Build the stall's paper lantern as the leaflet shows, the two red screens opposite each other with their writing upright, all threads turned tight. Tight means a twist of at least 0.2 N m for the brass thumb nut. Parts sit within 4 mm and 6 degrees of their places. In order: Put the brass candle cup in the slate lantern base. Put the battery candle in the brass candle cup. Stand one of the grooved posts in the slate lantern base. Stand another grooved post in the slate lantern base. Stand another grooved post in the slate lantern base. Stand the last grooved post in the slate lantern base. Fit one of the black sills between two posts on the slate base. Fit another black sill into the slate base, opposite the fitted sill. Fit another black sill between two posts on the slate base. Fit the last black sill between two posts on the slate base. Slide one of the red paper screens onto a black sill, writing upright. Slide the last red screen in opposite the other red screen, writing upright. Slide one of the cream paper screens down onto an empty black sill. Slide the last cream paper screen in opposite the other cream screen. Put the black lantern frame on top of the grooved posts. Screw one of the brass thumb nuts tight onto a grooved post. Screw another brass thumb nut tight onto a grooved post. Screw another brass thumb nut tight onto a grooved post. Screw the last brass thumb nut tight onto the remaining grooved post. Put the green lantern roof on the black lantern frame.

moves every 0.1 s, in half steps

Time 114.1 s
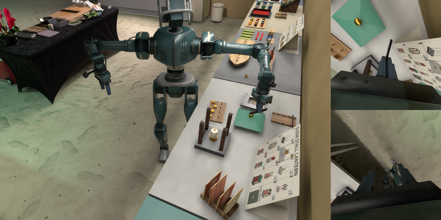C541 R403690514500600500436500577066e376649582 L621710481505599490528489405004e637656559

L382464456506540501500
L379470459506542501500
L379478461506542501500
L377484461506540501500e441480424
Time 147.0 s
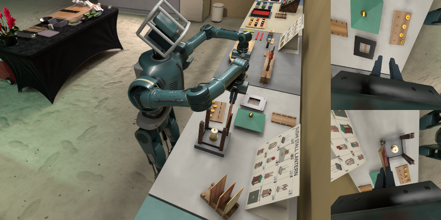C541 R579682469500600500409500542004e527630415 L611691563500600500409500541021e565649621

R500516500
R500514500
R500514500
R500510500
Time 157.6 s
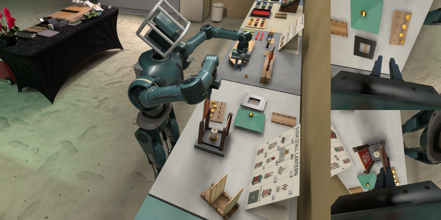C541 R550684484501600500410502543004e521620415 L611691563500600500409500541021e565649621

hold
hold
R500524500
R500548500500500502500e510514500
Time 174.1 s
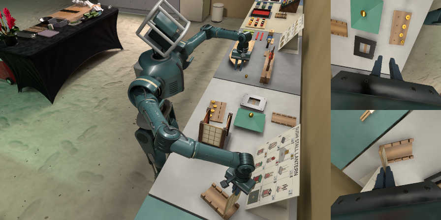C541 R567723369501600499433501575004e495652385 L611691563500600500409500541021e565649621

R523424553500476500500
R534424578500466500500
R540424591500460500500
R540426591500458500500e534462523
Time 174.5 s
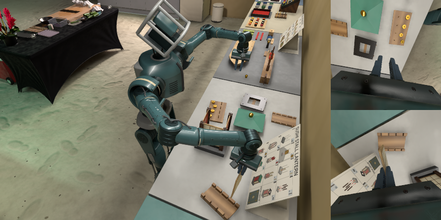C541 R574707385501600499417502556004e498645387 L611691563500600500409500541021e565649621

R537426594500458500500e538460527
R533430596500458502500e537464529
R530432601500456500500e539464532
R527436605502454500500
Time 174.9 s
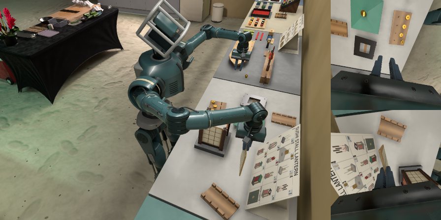C541 R582692406501600499404502527004e506637393 L611691563500600500409500541021e565649621

R521440606500452500500
R516444609500452500500
R512450612500450500500
R507454615502450500500
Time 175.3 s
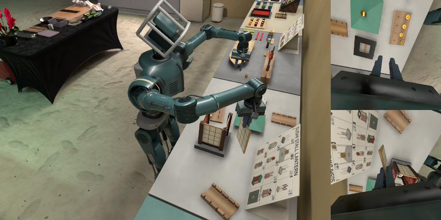C541 R585681430501600500400501490004e514631401 L611691563500600500409500541021e565649620

R501460618500448500500
R494466619500446500500e534474547
R486476619500444500500e532478547
R477484622502444500500e530484546
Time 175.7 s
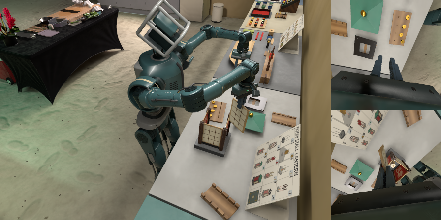C541 R583674455501600500412501452004e521626410 L611691563500600500409500541021e565649621

R470492620500442500500
R464496617500442500500
R460504615500442502500
R462508609502446502500
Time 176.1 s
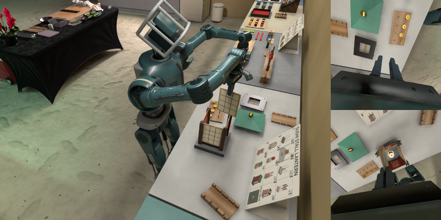C541 R576674480501600499440500420004e528624421 L611691563500600500409500541021e565649621

R468508588502456500500
R475506560500468500500
R486504530500484500500
R496502509
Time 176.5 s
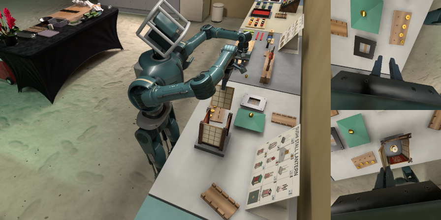C541 R572675491501600500457500410004e532625428 L611691563500600500409500541021e565649621

R500500500
hold
R500502500
R500514500
R500528500
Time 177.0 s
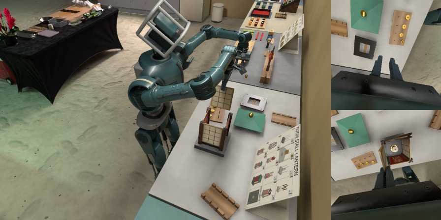C541 R572677491501600500457500410004e532625428 L611691563500600500409500541021e565649621

R498532498
R500528498
R500522500e500502498
R500518502
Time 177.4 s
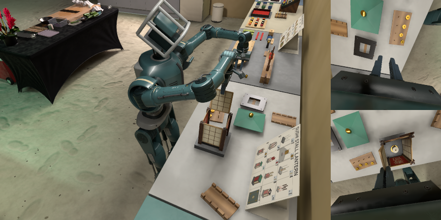C541 R572683491501600500456500410004e533628427 L611691563500600500409500541021e565649621

R500514502
R500512500
R500508498
hold
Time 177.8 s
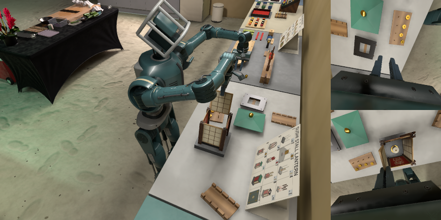C541 R572685491501600500456500410004e533628427 L611691563500600500409500541021e565649621

R500500500
hold
R500504500
R500522500
R500546500
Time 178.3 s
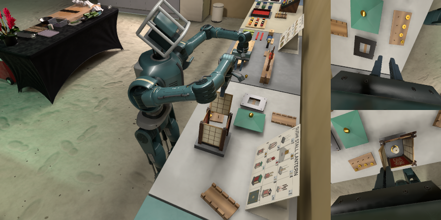C541 R572688491501600500456500410004e534629426 L611691563500600500409500541021e565649621

R502564500
R502574500502500502500
R500578500
R500580500
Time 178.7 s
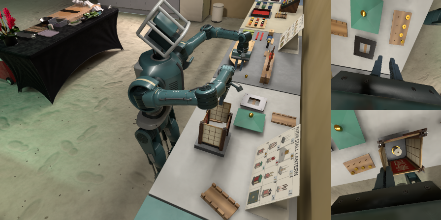C541 R572704491499600500456500410004e536637426 L611691563500600500409500541021e565649621

R500580502
R500576502
R500562500e509524508
R500544500
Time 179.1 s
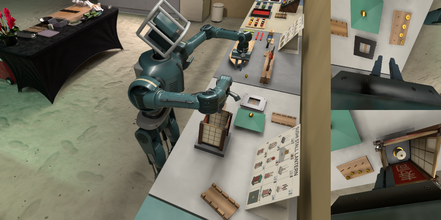C541 R572718491499600500457500410004e538644427 L611691563500600500409500541021e565649621

R500530500
R498522500
R500512500
hold
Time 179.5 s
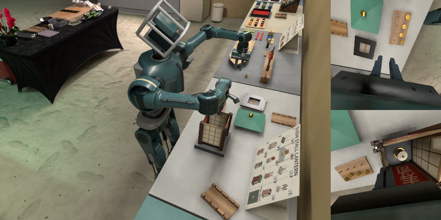C541 R572722491500600500457500410004e539646427 L611691563500600500409500541021e565649621

R500504498500500500500
hold
hold
hold
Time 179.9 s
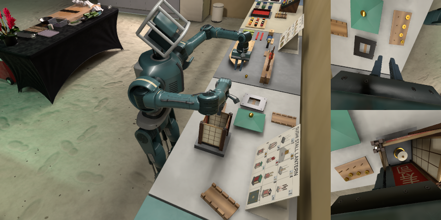C541 R572722491500600500457500410004e539646427 L611691563500600500409500541021e565649621

L515526497500484500540
R500502498500500500517 L530554493500466500540
L543580490500450500540
R502496500 L551594487500440500534
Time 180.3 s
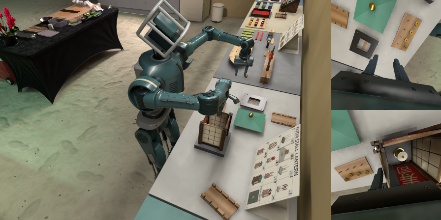C541 R572722491500600500457500410021e539646427 L618704561500600500401500515047e568650618

R500476500 L555604488500436500500
R499456496 L557608488500434500500e540512459
R491448474500506500500 L559608487500432500500
R481450450500514500500 L560606485500432498500
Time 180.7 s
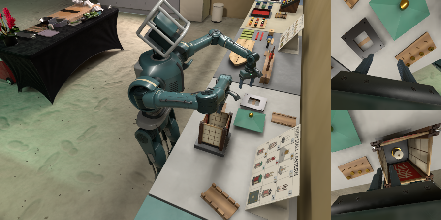C541 R570713488500600500454501411021e537642424 L630726559499600500406499467068e576653610

R472460420500522500500 L558608484500432498500
R464472400500528502500 L557608486500432500500
R458478388500530502500 L557606486500434500500e537546432
R458480386500530502500e416484415 L555600486500436498500e534548427
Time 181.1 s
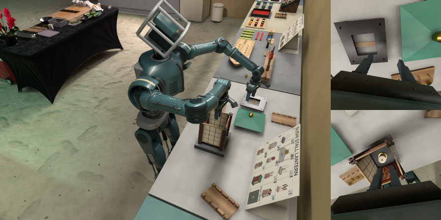C541 R562707467500600501437501422021e524638407 L642749556499600500432499427068e584662597

R458480386500532502500 L547584488500446498500e525544431
R460478389498532502500 L534564490498460498500
R460478389498530500500 L520536493498478498500
R460480389500530500500
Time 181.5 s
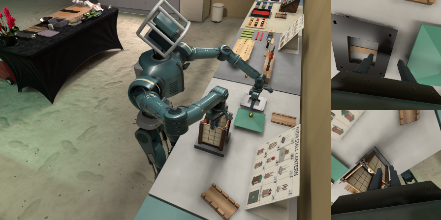C541 R554702443501600501421501438021e504637392 L647760555499600500451500413068e588670585

R458480388500530502500
R458478388500530502500e401510465
R460478389498530502500e402512472
R462478389498532502500e406518479
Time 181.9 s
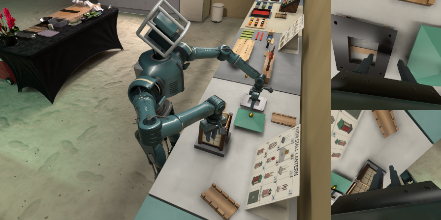C541 R545698419500600501409500458021e482640383 L647760555500600500451500413068e588670585

R460478387498532500500e413524486
R462478389500530500500e420524491
R461480391500528500500e431520497
R464482398498528502500
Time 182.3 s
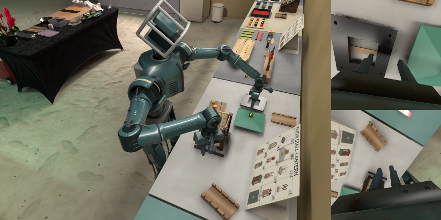C541 R537694399501600501403501476021e464645381 L647760555500600500451500413068e588670585

R471482413498524502500
R479486435498518502500
R488494463
R496498487
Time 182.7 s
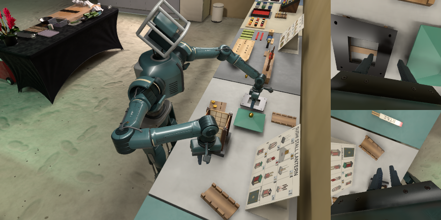C541 R532691385500600500401500489021e458647381 L647760555500600500451500413068e588670585

R500500498500500500500
hold
L500502502
L503512507502498500500
L504526513
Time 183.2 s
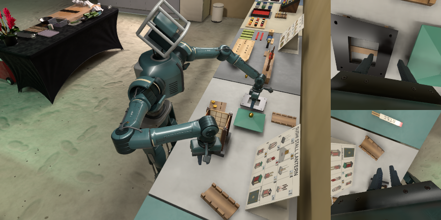C541 R532691385500600501401500489021e458647381 L647760555500600500451500413068e588671585

L502536509502498500500
L501536506
L500522500
L502508500500500498500
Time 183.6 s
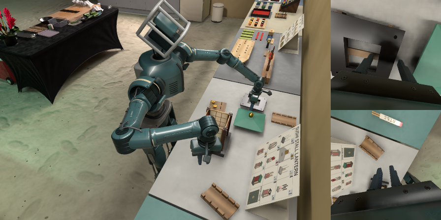C541 R532692385500600501401500489021e458647381 L648767557499600501452501412068e588675582

hold
L500500502500500500460
L500500502500500500460
L500500500500500500460
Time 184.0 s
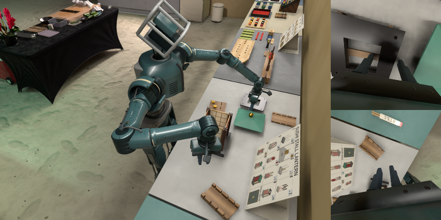C541 R532691385500600501401500489021e458647381 L648768557500600501452501412068e588675582

hold
hold
hold
L500500500500500500460
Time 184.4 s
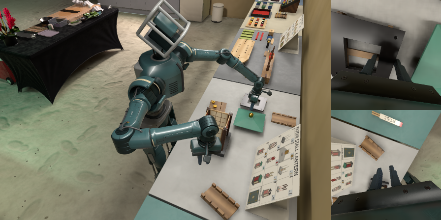C541 R532691385500600501401500489021e458647381 L648768557500600501452501412046e588675582

L500500500500500500460
L500500500500500500460
hold
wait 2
L500472500
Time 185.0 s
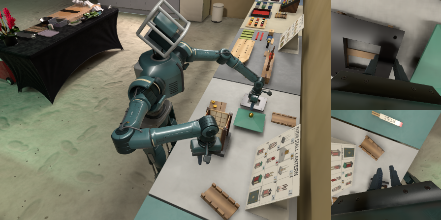C541 R532691385500600501401500489021e458647381 L648768557500600501452501412040e588675582

L498442500
L493410495500504500500
L479394484500508500500e494434542
L458394464500516500500e490434541
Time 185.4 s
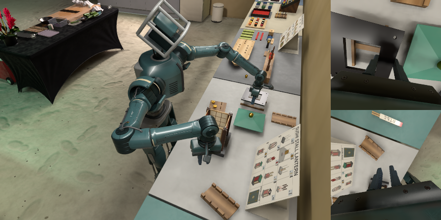C541 R532691385500600501401500489021e458647381 L646751555501600501450501413040e587665590

L437406446502524500500e490444535
L425416433502530502500e490452521
R500500500 L420422428500532502500
L416428427500534502500
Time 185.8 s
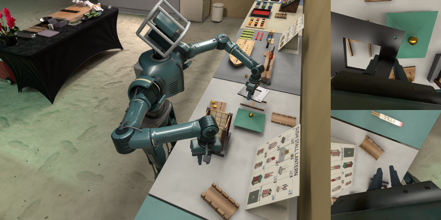C541 R532692385500600501401500489021e458647381 L632733542501600501434501425040e585654596

L413428429500536500500
L410430428502540500500
L407434430502542502500e506466479
L405440432500544502500e507466473
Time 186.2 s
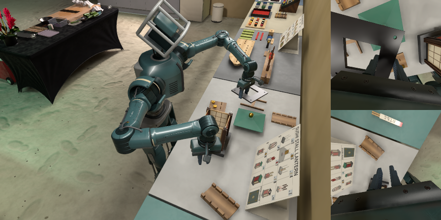C541 R532691385500600501401500489021e458647381 L613718527501600501416501446040e585648594

L401442431500546502500e508466469
L399450432500550500500e510468459
L397456430500554500500
L393470427502558502500
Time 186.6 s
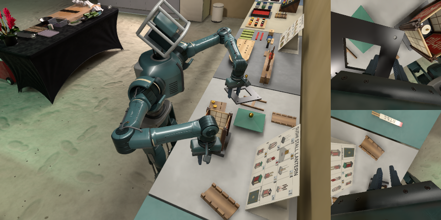C541 R532691385500600501401500489021e458647381 L595708514501600500403501474040e587641586

L393484427502562502500
L396502426500564502500
L406512428498562502500e511494406
L424516439500552502500
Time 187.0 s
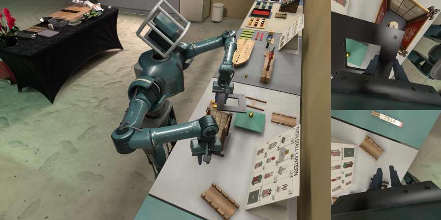C541 R532691385500600501401500489021e458647381 L570706496500600500403500525040e590639568

L445514455500538500500
L472510476498520500500
hold
hold
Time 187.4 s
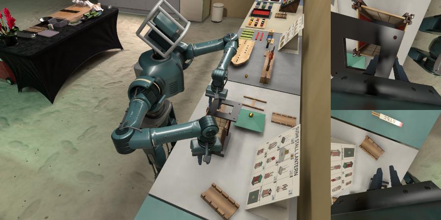C541 R532691385500600501401500489021e458647381 L563708490500600500409500542040e590640559

hold
L480500486
L460502474
L451502469
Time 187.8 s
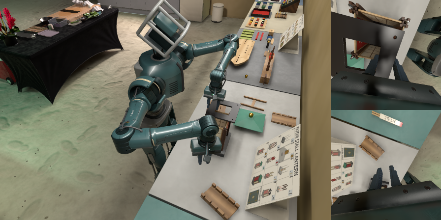C541 R532691385500600501401500489021e458647381 L559708488500600500409500542040e590639555

L453502469
L464512477500498500500
L478520488
L491516494
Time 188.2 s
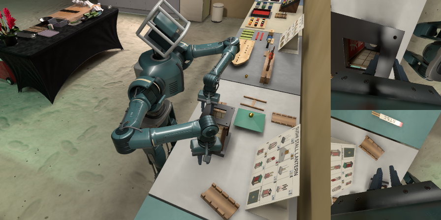C541 R532691385500600501401500489021e458647381 L551711483500600500409500541040e589640546

hold
hold
hold
L500502500
L500506500500502500500e498496498
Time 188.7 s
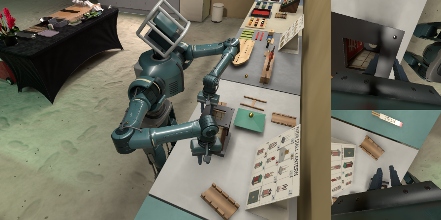C541 R532691385500600501401500489021e458647381 L551712483500600500409500541040e589641545

L500510500
L500510498
L500510500
L502508500
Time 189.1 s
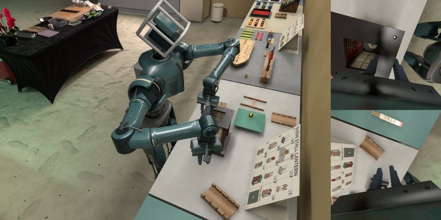C541 R532691385500600501401500489021e458647381 L551714483500600500409499542040e589641545

hold
hold
hold
L500506500
L498512500
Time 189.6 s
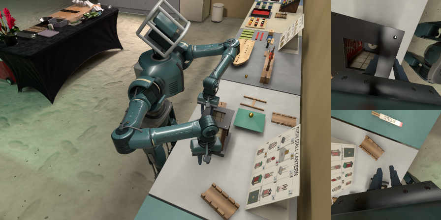C541 R532691385500600501401500489021e458647381 L551715483500600500409500542040e589642545

L498516500
L500516500
L500510500
hold
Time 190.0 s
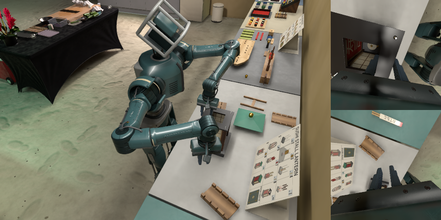C541 R532691385500600501401500489021e458647381 L551718483500600500409500542040e589643544

hold
hold
hold
hold
L500500502500500500517
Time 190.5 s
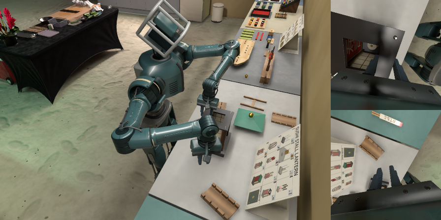C541 R532691385500600501401500489021e458647381 L551718483500600500409500542042e589643544

hold
hold
hold
L500496498
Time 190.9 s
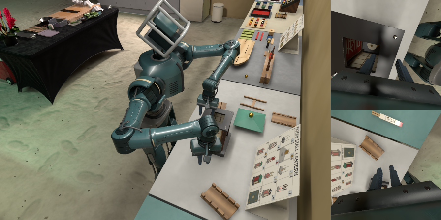C541 R532691385500600501401500489021e458647381 L550718483500600500409500542057e589643544

L500478500
L504456501500500500489
L524440504500494498500
L549434511500484500500
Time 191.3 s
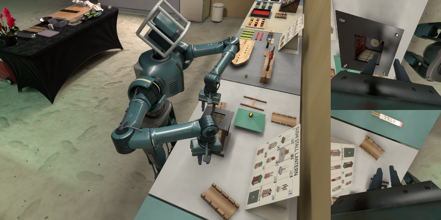C541 R532691385500600501401500489021e458647381 L554708483501600500408501539046e589640547

L577442524500474500500e502472567
L592458541500468500500
L588486565500464500500
L571514586502464500500
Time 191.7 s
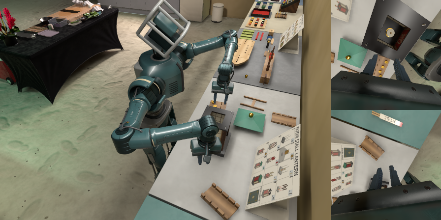C541 R532691385500600501401500489021e458647381 L572702494500600500401500516046e590637564

L547542598502468500500
L525560598500472500500e488530599
L503574596500474498500
L488580589500476498500
